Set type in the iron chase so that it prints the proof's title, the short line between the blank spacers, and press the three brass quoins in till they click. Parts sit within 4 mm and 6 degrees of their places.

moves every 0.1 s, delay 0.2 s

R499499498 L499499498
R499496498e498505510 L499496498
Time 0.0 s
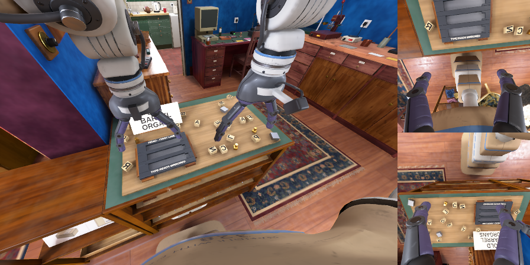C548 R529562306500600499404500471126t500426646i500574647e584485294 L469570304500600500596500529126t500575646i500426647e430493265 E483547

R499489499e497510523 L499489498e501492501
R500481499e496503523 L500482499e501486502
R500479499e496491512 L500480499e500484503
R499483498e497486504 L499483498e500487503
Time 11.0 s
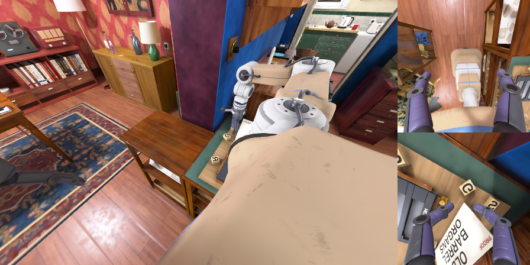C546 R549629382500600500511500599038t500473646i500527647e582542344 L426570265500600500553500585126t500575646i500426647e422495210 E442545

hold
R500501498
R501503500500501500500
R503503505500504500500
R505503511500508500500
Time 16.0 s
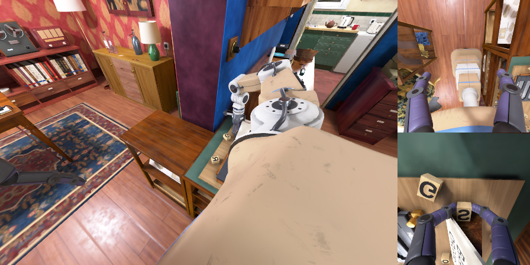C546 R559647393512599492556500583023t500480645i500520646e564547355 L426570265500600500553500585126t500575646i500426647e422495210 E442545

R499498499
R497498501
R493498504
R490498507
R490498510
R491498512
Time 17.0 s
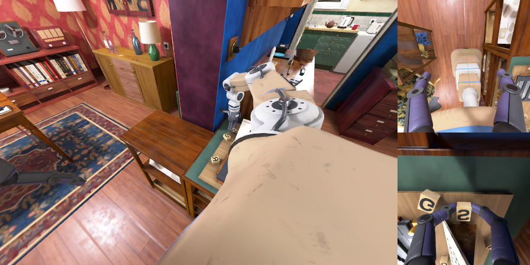C546 R554647399511599492556500583023t500480645i500520646e554550358 L426570265500600500553500585126t500575646i500426647e422495210 E442545

hold
hold
Rt500509497i500486495
Rt500503499i500495499
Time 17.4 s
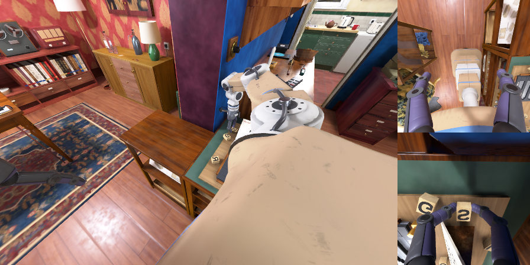C546 R554647401512599492556500583023t500480645i500520646e551551358 L426570265500600500553500585126t500575646i500426647e422494209 E442545

Rt500499500i500501500
Rt500497500i500503500
hold
hold
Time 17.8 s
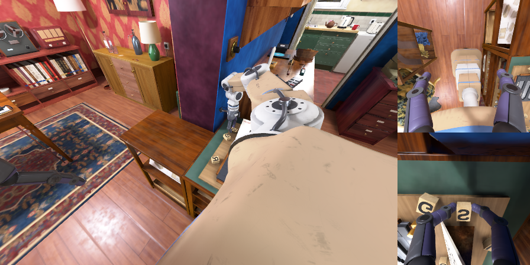C546 R554647401512599492556500583026t500479645i500522646e551551358 L426570265500600500553500585126t500575646i500426647e422494209 E442545

Rt500498500i500502500
R501497497t500498500
R503497496t500498500i500502500
R506497494
R507496493
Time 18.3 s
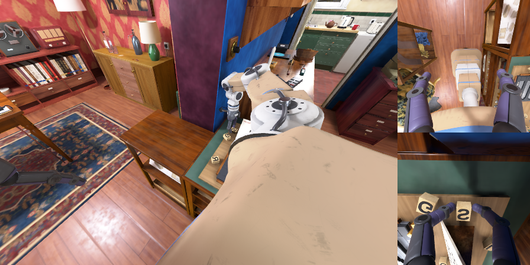C546 R554647400512599492556500583032t500475645i500524646e552551358 L426570265500600500553500585126t500575646i500426647e422494210 E442545

R506496494500499500500
R505497495
hold
R501498497
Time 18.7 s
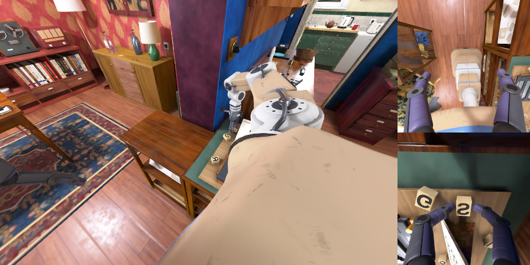C546 R556646399512599492555500584034t500475645i500525646e555550357 L426570265500600500553500585126t500575646i500426647e422494210 E442545

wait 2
Rt500504500i500496500
R500498498500501500500
Ri500496500
Rt500504500i500496500
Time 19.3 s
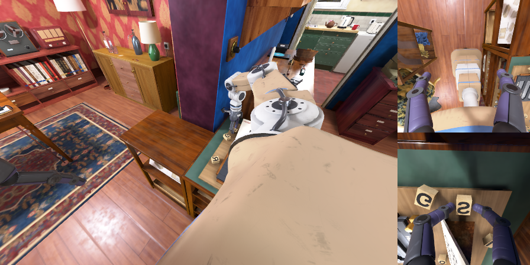C546 R557646399512599492555500584032t500476645i500525646e556549357 L426570265500600500553500585126t500575646i500426647e422495210 E442545

Ri500496500
Rt500502500i500496499
R500497497t500506498i500488496
R500492497t500511496i500482493
R500485497500499500500t500512495i500482493
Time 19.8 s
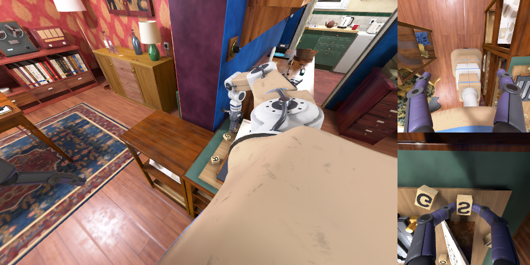C546 R557646399512599492556500583026t500479646i500521647e556550357 L426570265500600500553500585126t500575646i500426647e422494210 E442545

R500475497500496500500t500513495i500481493
R498469494500492500500
R496472490500485500500
R494481486500477500500
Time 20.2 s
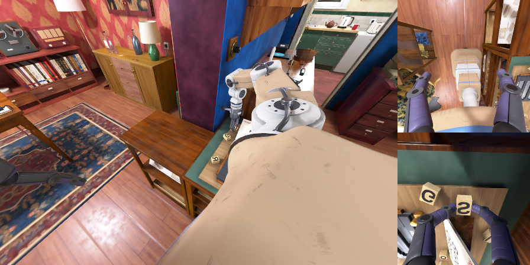C546 R557641398512599492554500584023t500480645i500520646e559547357 L426570265500600500553500585126t500575646i500426647e422494209 E442545

R490490482500467500500
R488496479500460500500
R486498476500453500500
R486498474500450500500
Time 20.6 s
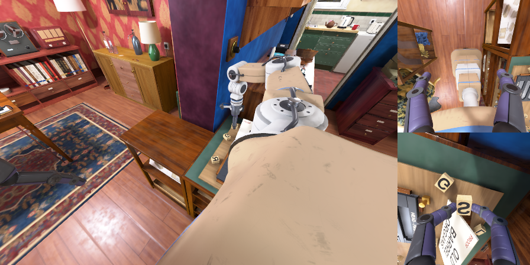C546 R554633394514599497525500597023t500480645i500520646e567543353 L426570265500600500553500585126t500575646i500426647e422495210 E442545

R485498473500447500500e517502489 Le502501503
R486499473499448500500
R485498474499447500500
R486498473499448500500
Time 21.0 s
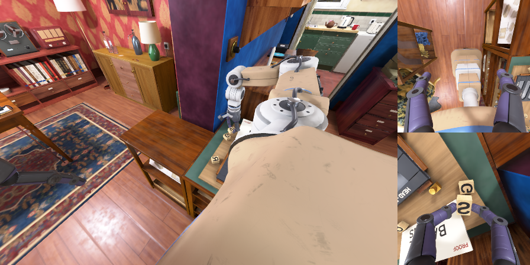C546 R547633383512599508447499585023t500480645i500520646e578543347 L426570265500600500553500585126t500575646i500426647e422495210 E442545

R486498474500448500500
R486499474500448500500e511500490
R486499474499447500500e511502491
R486498474499447500500e510501492
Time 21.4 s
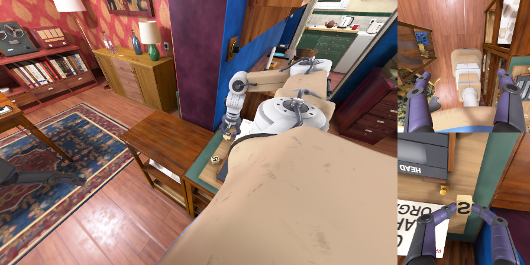C546 R542633374505599514406500535023t500480645i500520646e582542344 L426570265500600500553500585126t500575646i500426647e422495210 E442545

R486498475500448500500e507501493
R486498475500448500500
R486498475500448500500
R486498475500447500500
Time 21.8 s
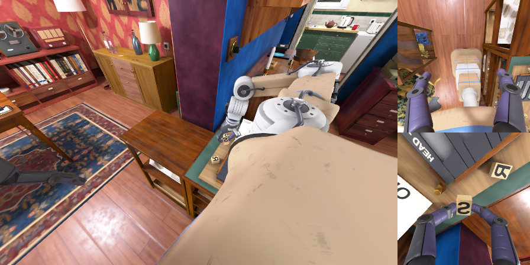C546 R535633364495599513408500461023t500480645i500520646e586543341 L426570265500600500553500585126t500575646i500426647e422495210 E442545

R486499475500447500500
R486499475500447500500
R485498475500447500500e490502508
R485498475500447500500e487504512 Le502502502
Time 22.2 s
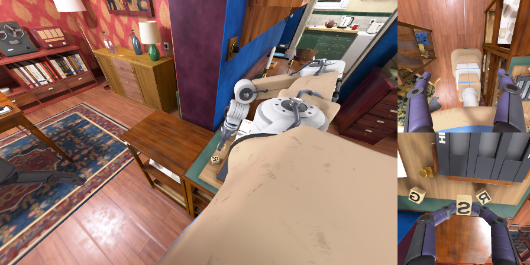C546 R529633354487599506459501409023t500480645i500520646e586542341 L426570265500600500553500585126t500575646i500426647e422495210 E442545

R485498475500447500500
R486498476500450500500
R487499478500455500500
R489499482500463500500
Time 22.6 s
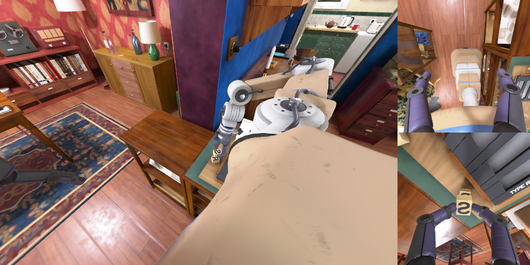C546 R523632344487599496533500406023t500480645i500520646e581542345 L426569265500600500553500585126t500575646i500426647e422494210 E442545

R492500486500472500500
R495501489500479500500
R497502493500488500500
R499502497500495500500
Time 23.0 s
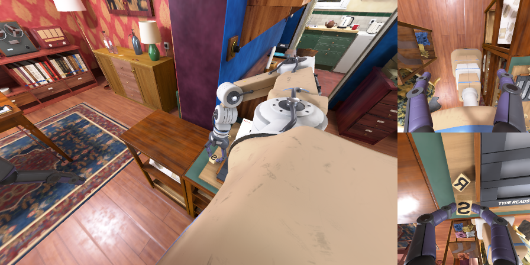C546 R518633337491599489578500437023t500480645i500520646e573543350 L426570265500600500553500585126t500575646i500426647e422494210 E442545

hold
R500499499
R500498498500500500500
hold
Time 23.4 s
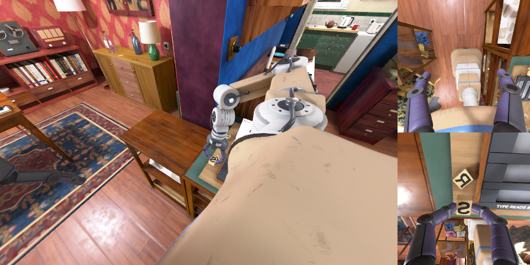C546 R518634335492599488584500446023t500480645i500520646e571543352 L426570265500600500553500585126t500575646i500426647e422494210 E442545

B499500500
R500499499 B491500500
B476500500
B461500501
B451500501
B451500500
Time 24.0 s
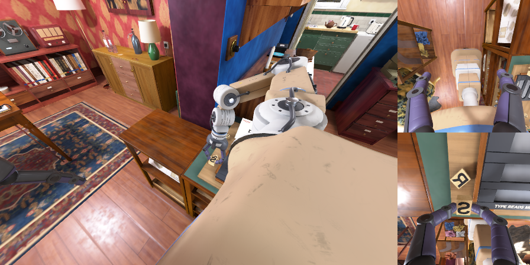C546 R518634335493599488584499446023t500480645i500520646e573543351 L427570265501600499553500585126t500575646i500426647e424494209 E442545

B457500500
B471500500
hold
hold
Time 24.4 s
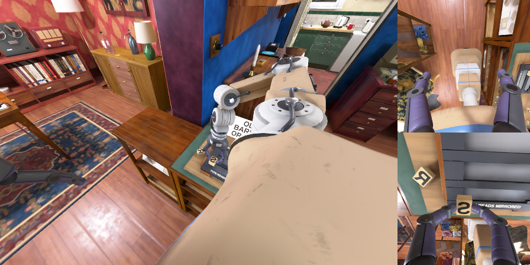C546 R517634336492599488584500446023t500480645i500520646e569543353 L426569265500600500553500585126t500575646i500426647e421494211 E442545

hold
hold
hold
hold
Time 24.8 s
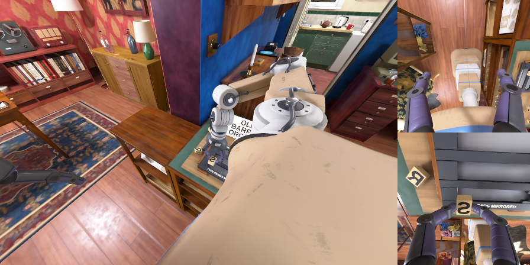C546 R517634335492599488584500446023t500480645i500520646e571543352 L426570265500600499553500585126t500575646i500426647e423495210 E442545

hold
hold
hold
hold
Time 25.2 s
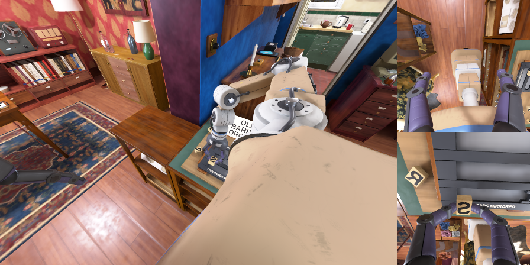C546 R517634335492599488584500446023t500480645i500520646e570543352 L426569265500600500553500585126t500575646i500426647e422494210 E442545

R500504500500499500500
R500510501500498500500
R500513500
R500512499
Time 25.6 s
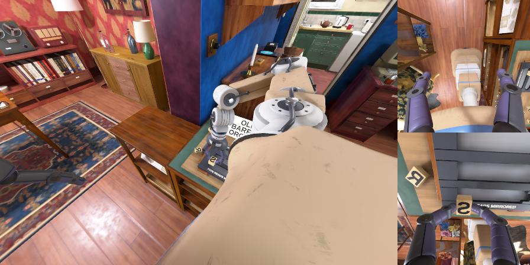C546 R517635335492599488585500447023t500480645i500520646e570543352 L426570265500600500553500585126t500575646i500426647e422494210 E442545

R501511498
R501509499
R501505500
R500502500
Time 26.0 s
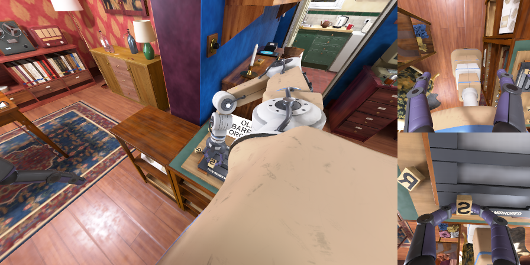C546 R517641336493599487585500448023t500480645i500520646e568545353 L426570265500600500553500585126t500575646i500426647e422494210 E442545

R500500498
R499501496
R498501498
R498501500
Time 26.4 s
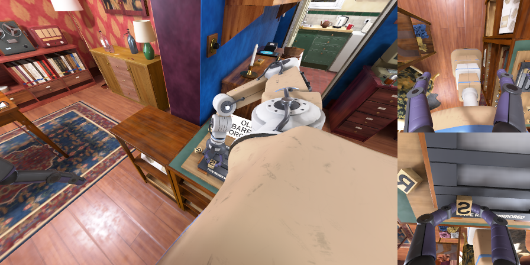C546 R517643336493599487585500448023t500480645i500520646e568545353 L426570265500600500553500585126t500575646i500426647e422494210 E442545

R499500500
hold
hold
R500500500t500506498i500490497
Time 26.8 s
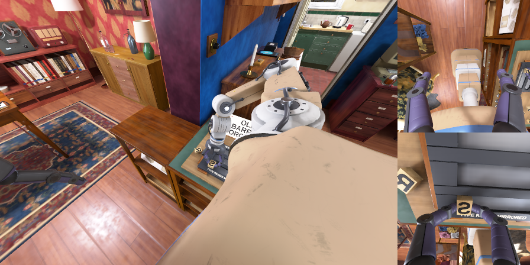C546 R517644336492599488585500448023t500481645i500520646e567546354 L426570265500600500553500585126t500575646i500426647e422494210 E442545

R500501500t500499500i500499500
R500501499t500498500i500502500
Rt500496501i500502500
R500499499t500496501
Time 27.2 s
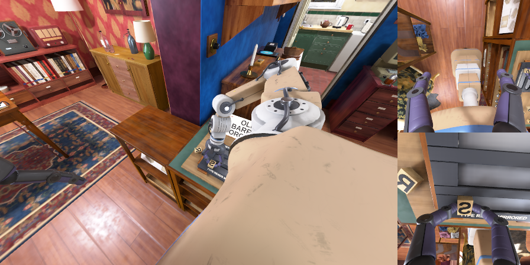C546 R517644336492599488585500448025t500481644i500523647e567546354 L426570265500600500553500585126t500575646i500426647e422494210 E442545

R500497499
R501493499t500496501i500500499
R502487500t500496500i500502499
R506476505501497499500t500496501
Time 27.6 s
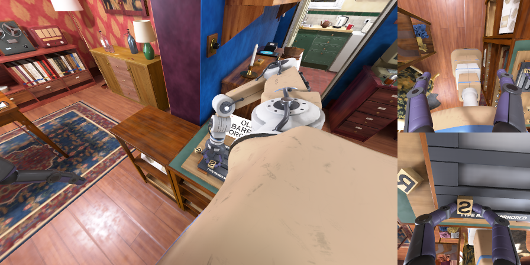C546 R517643336492599488585500448030t500477645i500524647e567545353 L426570265500600500553500585126t500575646i500426647e422494210 E442545

R510467513502494499500i500502501
R518462523504490498500
R525460532505487498500t500499500
R530464538505485497500
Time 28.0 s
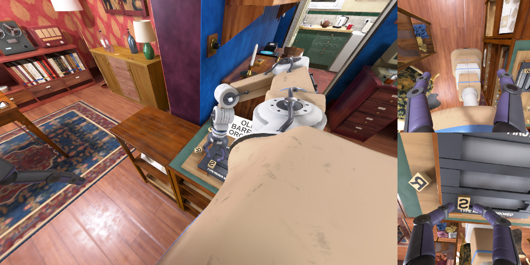C546 R520633340494599489588500453036t500473646i500526646e571543351 L426570265500600500553500585126t500575646i500426647e422494210 E442545

R532467541506483497500e516484488 Le501501502
R535467545507481497500e515474487
R541464553508478497500e512467486
R545463559509476498500e511464484
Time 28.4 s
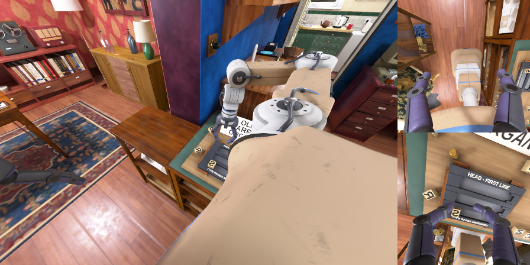C546 R532619357498600496596501474037t500473646i500526647e581539345 L426570265500600500553500585126t500575646i500426647e422494210 E442545

R548465562510475499500e505457484
R549475564511475500500e498458487
R546494563511475501500e493477497
R545514560511476502500e492502508
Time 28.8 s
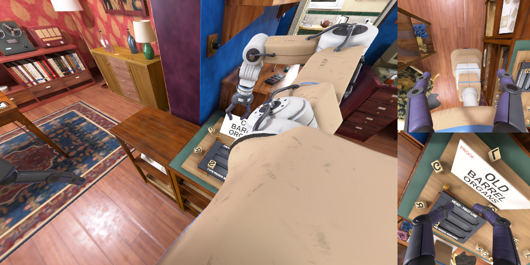C546 R551605382499600507600501507037t500473646i500526647e585523338 L426570265500600500553500585126t500575646i500426647e422495210 E442545

R541533553509479502500e491520516
R535544543508483502500e486527522
R525548531506487502500e484529521
R517548520505491501500e484532519
